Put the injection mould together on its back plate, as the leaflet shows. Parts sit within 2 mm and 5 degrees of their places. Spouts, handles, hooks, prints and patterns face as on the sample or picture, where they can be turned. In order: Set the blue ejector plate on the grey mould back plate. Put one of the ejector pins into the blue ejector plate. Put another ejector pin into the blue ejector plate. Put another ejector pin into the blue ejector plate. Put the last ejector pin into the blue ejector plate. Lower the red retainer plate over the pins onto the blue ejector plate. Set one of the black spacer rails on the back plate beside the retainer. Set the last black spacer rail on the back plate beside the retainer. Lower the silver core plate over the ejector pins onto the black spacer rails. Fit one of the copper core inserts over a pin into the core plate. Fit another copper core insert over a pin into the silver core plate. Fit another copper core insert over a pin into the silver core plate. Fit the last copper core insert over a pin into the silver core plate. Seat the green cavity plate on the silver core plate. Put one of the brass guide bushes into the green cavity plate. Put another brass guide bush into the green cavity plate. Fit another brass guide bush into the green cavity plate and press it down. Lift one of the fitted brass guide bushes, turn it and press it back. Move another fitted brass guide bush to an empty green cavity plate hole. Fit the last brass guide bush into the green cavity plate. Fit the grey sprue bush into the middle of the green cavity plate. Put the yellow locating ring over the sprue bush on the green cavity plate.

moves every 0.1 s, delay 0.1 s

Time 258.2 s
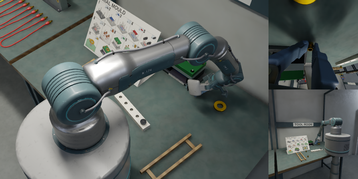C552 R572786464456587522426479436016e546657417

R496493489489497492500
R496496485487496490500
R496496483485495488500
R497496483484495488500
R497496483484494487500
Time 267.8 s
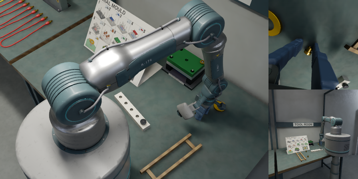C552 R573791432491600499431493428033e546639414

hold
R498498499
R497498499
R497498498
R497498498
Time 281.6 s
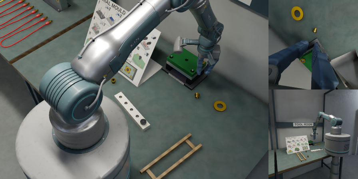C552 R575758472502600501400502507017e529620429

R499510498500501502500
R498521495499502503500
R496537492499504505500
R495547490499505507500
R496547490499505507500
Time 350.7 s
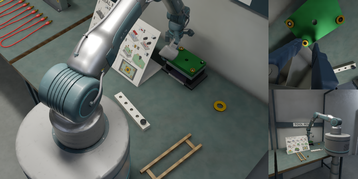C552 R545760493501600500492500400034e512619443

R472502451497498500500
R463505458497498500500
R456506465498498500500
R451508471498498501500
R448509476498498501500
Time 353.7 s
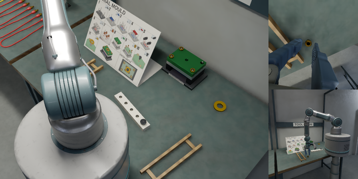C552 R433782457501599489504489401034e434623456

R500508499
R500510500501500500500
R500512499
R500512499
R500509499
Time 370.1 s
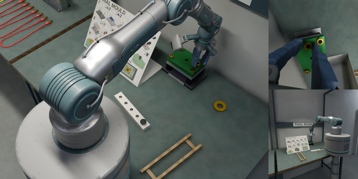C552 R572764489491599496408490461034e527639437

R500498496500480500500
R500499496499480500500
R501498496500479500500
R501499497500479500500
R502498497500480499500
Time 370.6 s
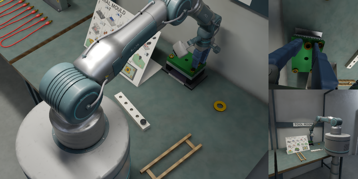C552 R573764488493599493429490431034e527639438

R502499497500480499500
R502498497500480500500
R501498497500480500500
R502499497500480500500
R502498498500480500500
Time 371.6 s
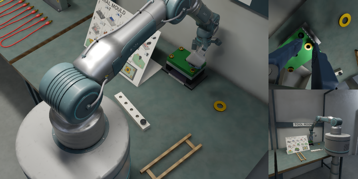C552 R575764486499599490492490401034e526638438

R502499499500480499500
R502499499500480499500
R502498499500481500500
R502498499500483500500
R501499499500486500500
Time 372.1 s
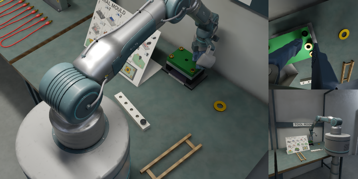C552 R577764486503599490526490404034e526638438

R500499500500491500500
R499499499500495500500
hold
hold
hold
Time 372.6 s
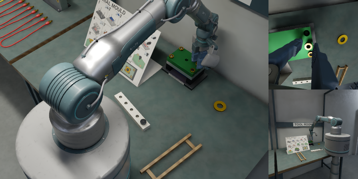C552 R577764486504599490535490407034e526638438

R500499500
R500500500
R499501500500499500500
R499501500
R499500501
R499500500
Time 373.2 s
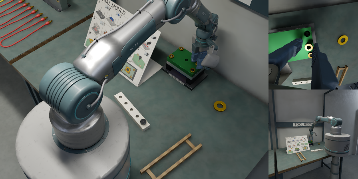C552 R577765487504599490535489407034e526639439

hold
R499499499500500500484
hold
hold
hold
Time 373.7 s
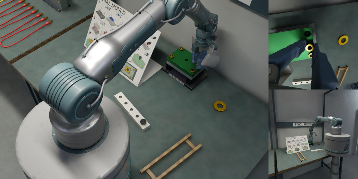C552 R577766487504599490535489407023e526639439

hold
R499498499500500500492
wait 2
R500497499
R500496499
R499494499500503499500
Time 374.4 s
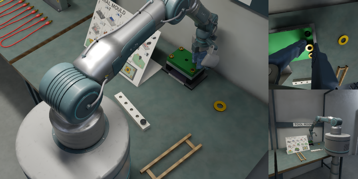C552 R577765487504599490535489407022e526639439

R498494499500507500500
R498494499500512500500
R499495499500516500500
R499496500500519500500
R499497501500519500500
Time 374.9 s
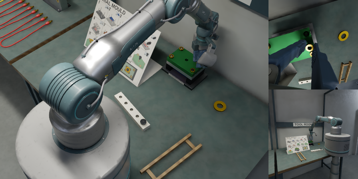C552 R577763488502599489514489402022e526638439

R499498501501519500500
R500497501501519500500
R500496501500519500500
R500497502500519501500
R501498503500519500500
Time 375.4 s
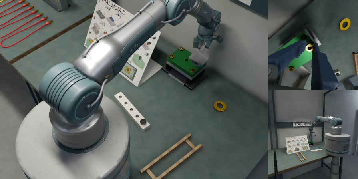C552 R577762489499599489484489402022e527641438

R501498503500519500500
R501498503500519500500
R501498504501519500500
R502498504501519500500
R502498504501519500500
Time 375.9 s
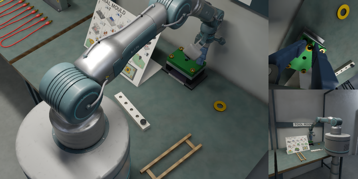C552 R578762491495599491452490413022e527644438

R502498504500519500500
R503498505500518500500
R502498505500516500500
R502499503501514500500
R501498502501510500500
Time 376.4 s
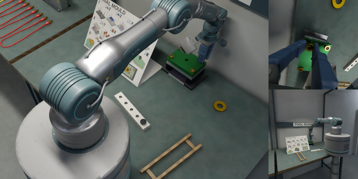C552 R580762494492599493426489434022e528649438

R501498501501506500500
R499498500500503500500
R499499499
hold
hold
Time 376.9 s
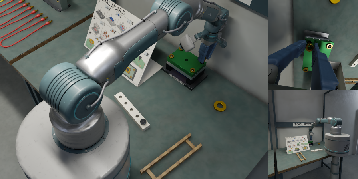C552 R580762495492599494422490438022e529650438

hold
R498499498
R498500498
R499502498499500500500
R499504499
R499505499
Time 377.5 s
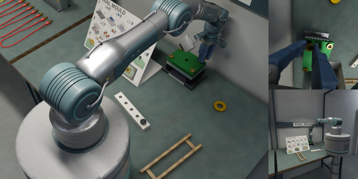C552 R580763494492599493422489438022e528653438

R499504499
R499503498
R499502498
R499501498
hold
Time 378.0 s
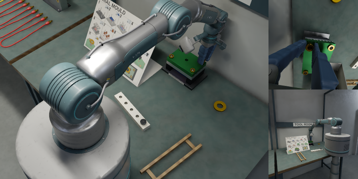C552 R580766495492599493422489438022e528655438

R498500498
R499500499
R499500499
hold
R498499498
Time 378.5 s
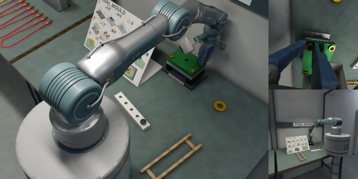C552 R580766495492599492422489438022e528656438

hold
hold
hold
R499498499500503500500
R499498499500507500500
R498498500500512500500
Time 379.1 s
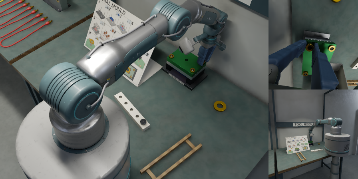C552 R580767495491599493419489442022e529656438

R498498500500516500500
R497498500500517500500
R498498500501517500500
R498498501501517500500
R498498500500517500500
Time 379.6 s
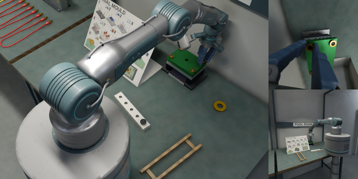C552 R580766495490599496406489467022e529655438

R498499501500517500500
R498499501500517500500
R498498501500517500500
R498498500501517500500
R499498500501517500500
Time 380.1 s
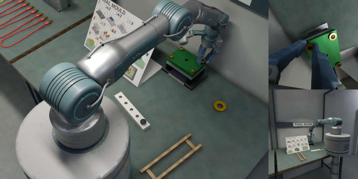C552 R579767496489599498401489494022e529654437

R499498500500517500500
R499498501500517500500
R499498501500517500504
R498498500500513500500
R498498500500509500500
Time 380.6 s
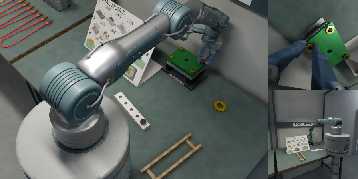C552 R580767497489599502403489523022e530653437

R498498500500506500500
R498498498500499500500
R498498498
hold
hold
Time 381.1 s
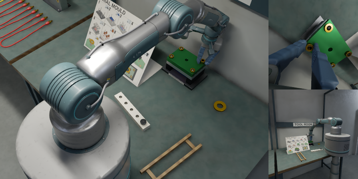C552 R580767497490599502404489526022e530652437

hold
R498499499
hold
R499500499
R499501499
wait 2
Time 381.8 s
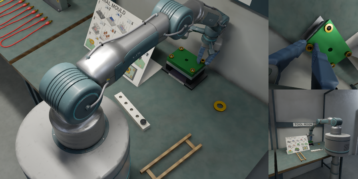C552 R580767497490599502404489526022e530653437

R499499499
hold
hold
hold
R499498499
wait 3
R499498499500500500510
R499498499500500500506
hold
hold
R499498498
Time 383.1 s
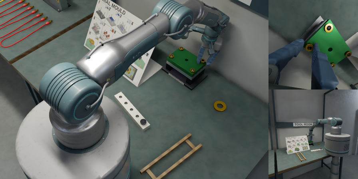C552 R580766497489599502404489526028e530653437

R498496498
R498492498
R499486499500500499500
R501484498500502498500
R506487497499506495500
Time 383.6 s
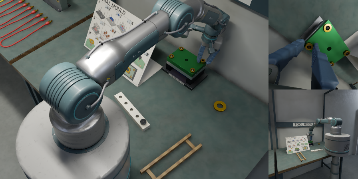C552 R580762497491600502404491527028e529648437

R510493495498508492500
R509500496498507493500
R505504497498505495500
R502507498
R500508498
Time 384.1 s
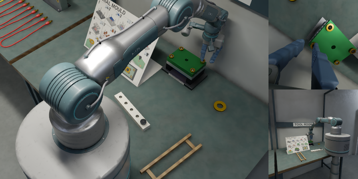C552 R584763496500600499407500537028e528647438

R499508498
R499512498
R499514498
R499517498
R499517498
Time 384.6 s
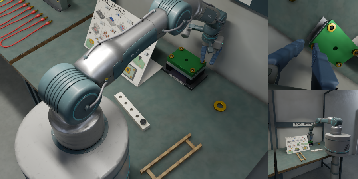C552 R584765496500600499407500537028e529650438

R499517498
R499518498
hold
R499519498
hold
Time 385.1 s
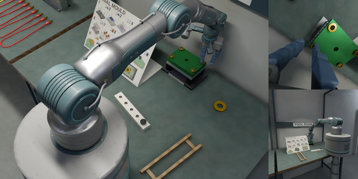C552 R584765496500600500407500537028e529652438

hold
R499516498
R499512498
R498504497
R496496495499500499512
R488490487498499499500
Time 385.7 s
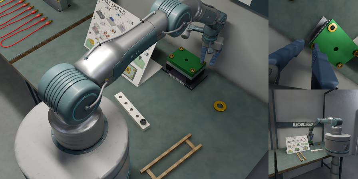C552 R584765496500600499407500537028e529649438

R478484477497497499500
R468483468496496499500
R461488462496495499500
R459494460496494499500
R459496459497493499500
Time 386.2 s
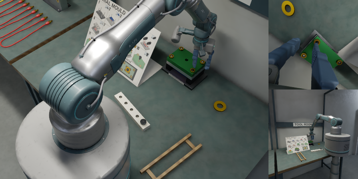C552 R566760479503600493404505528040e524625436

R458499459497493499500
R458501459498493500500
R459503460499494500500
R459504460500494501500
R459507460500494502500
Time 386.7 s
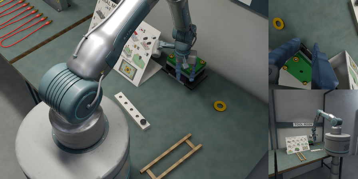C552 R548761461505600493402506518040e518610434

R459509460501494502500
R459511461501494503500
R459512461502494503500
R460514461502495504500
R459516461502497505500
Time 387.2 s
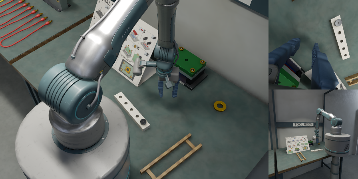C552 R527766442501600496400501507040e517608433

R460518462502498506500
R460520462502499506500
R463520464502500506500
R468517470502500506500
R478511479502500505500
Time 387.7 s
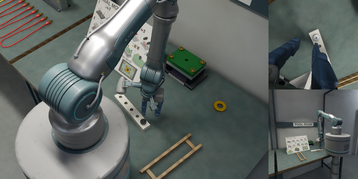C552 R508776424490599500401490505040e522617434

R486507486
R494503493
hold
hold
hold
hold
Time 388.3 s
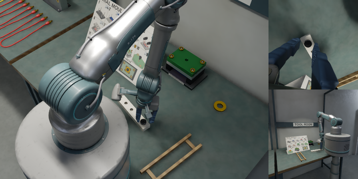C552 R506778422488599501401488505040e524620433

hold
R499500499
hold
hold
R500499500
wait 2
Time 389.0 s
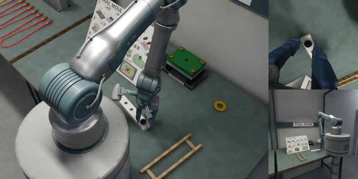C552 R506778422488599501401488505040e524620434

R499501499500501501500
R499504499
R499507500
R499510501
R499512501
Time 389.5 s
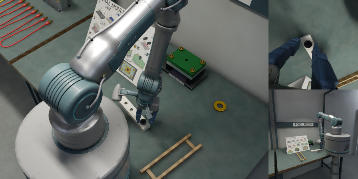C552 R506780422487599501401487506040e525623434

R499512499
R500509499
R501506499
hold
hold
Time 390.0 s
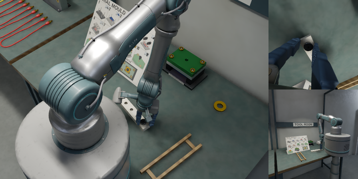C552 R506785422487599501401487506040e526628435

R499499499500500500481
hold
hold
hold
hold
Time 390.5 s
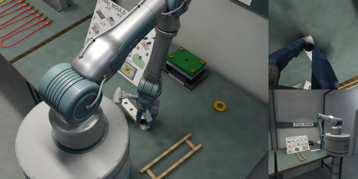C552 R506785422487599500401487506027e526628435

hold
R500499499500500500492
hold
hold
hold
R499495499
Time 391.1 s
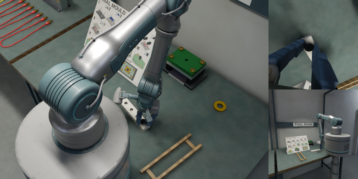C552 R506785422487599500401487506026e526628435

R499490499
R499484499
R501480500
R506478504500497498500
R512477510499494497500
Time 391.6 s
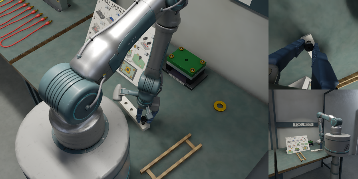C552 R507778423488599500401488505026e524620433

R522478520498489495500
R530479528497486494500
R534480532497485494500
R534481534496486494500
R534482536496487495500
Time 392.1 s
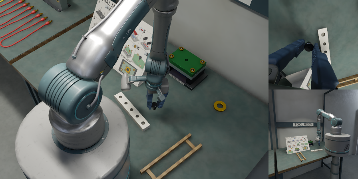C552 R522768436498600494401497483026e517609433

R533483538496487497500
R532484538497488498500
R531486538497488499500
R530488539498488500500
R530490541498489501500
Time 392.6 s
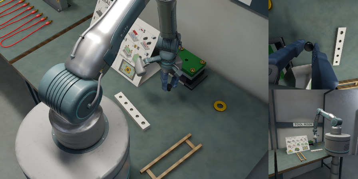C552 R538761456502599488407497462026e514609435

R529491542499490502500
R527492542499490504500
R526494543500489505500
R525496544501489505500
R524499544503489505500
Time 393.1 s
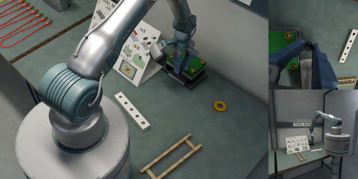C552 R552758478497599485417490446026e517620440

R522500543504489506500
R519501539505489505500
R515501532505491504500
R510500522504494502500
R506499513503496501500
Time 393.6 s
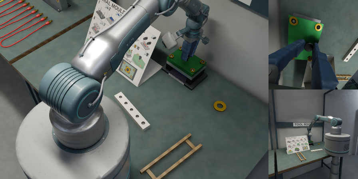C552 R561759498490599490428486432026e520637443

R502499506
hold
hold
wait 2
R500500499
R500502499
